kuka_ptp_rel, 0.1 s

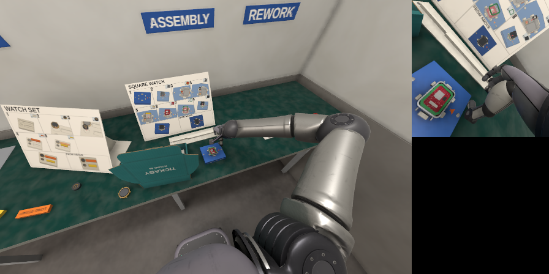R joints 117 59 39 111 -127 -40 73, 520 -223 53, -1 1 -100, 100 -3 -1, 33, tips 13 8 92, 13 71 93, 6 37 62, -8 34 55. Torso joints 799. Base. Head -19 51. Camera 123 -26 616, 60 -20 -78, -32 -95 0

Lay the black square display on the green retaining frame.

PTP_REL {A1 -0.84, A2 -1.24, A3 -0.28, A4 -5.41, A5 5.01, A6 2.61, A7 -3.68}
GRIP(32.9)
